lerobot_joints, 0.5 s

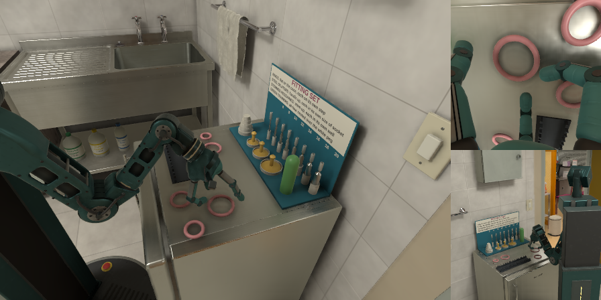R joints -39 16 122 -27 -94 -158, 449 212 40, 19 1 -98, -98 -6 -19, 79, tips 0 -85 152, 25 14 136, -25 14 136. Torso joints 613. Base. Camera 600 -256 588, -19 77 -61, 97 25 2
{"j1.pos": -38.7, "j2.pos": 16.5, "j3.pos": 122.4, "j4.pos": -26.6, "j5.pos": -93.6, "j6.pos": -157.6, "grip.pos": 53, "thumb_x.pos": 0.0, "thumb_y.pos": -85.2, "thumb_z.pos": 152.5, "index_x.pos": 24.9, "index_y.pos": 14.4, "index_z.pos": 136.4, "middle_x.pos": -25.0, "middle_y.pos": 14.4, "middle_z.pos": 136.5, "t1.pos": 612.6, "forward.pos": 0.0, "left.pos": 0.0, "turn_left.pos": 0.0}

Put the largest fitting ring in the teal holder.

{"j1.pos": -38.7, "j2.pos": 15.1, "j3.pos": 121.2, "j4.pos": -26.6, "j5.pos": -91.3, "j6.pos": -156.4, "grip.pos": 55, "thumb_x.pos": 0.0, "thumb_y.pos": -90.2, "thumb_z.pos": 150.7, "index_x.pos": 25.3, "index_y.pos": 14.2, "index_z.pos": 136.5, "middle_x.pos": -25.4, "middle_y.pos": 14.3, "middle_z.pos": 136.6, "t1.pos": 612.6, "forward.pos": -0.1, "left.pos": 0.0, "turn_left.pos": 0.0}
